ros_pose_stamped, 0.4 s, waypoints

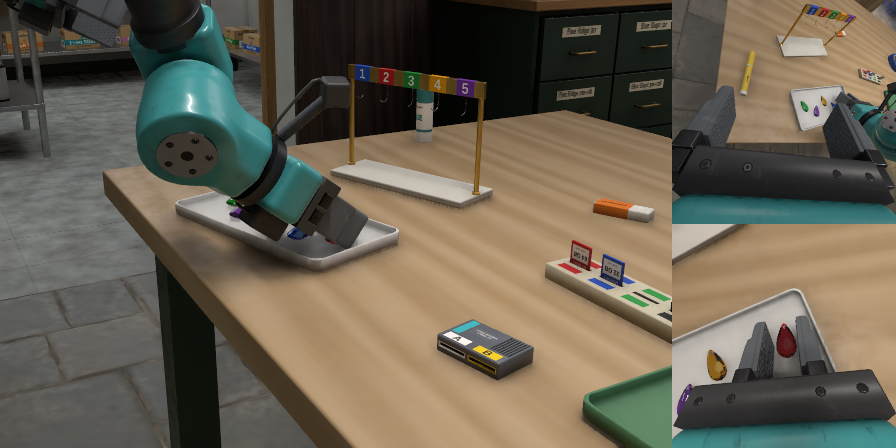R 697 -119 827, 78 15 -61, 19 -98 0, 26. L 515 185 998, 88 -12 -47, 4 -95 32, 94. Camera 454 -848 1103, 29 89 -34, 95 -31 0
right_pose: {position: {x: 0.6972, y: -0.1190, z: 0.8266}, orientation: {x: -0.893, y: -0.088, z: -0.439, w: 0.042}}
right_gripper: {position: 0.0265}
left_pose: {position: {x: 0.5147, y: 0.1848, z: 0.9981}, orientation: {x: 0.851, y: 0.100, z: 0.500, w: 0.130}}
left_gripper: {position: 0.0940}

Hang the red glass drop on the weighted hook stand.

right_pose: {position: {x: 0.6971, y: -0.1189, z: 0.8280}, orientation: {x: -0.893, y: -0.088, z: -0.439, w: 0.042}}
right_gripper: {position: 0.0005}
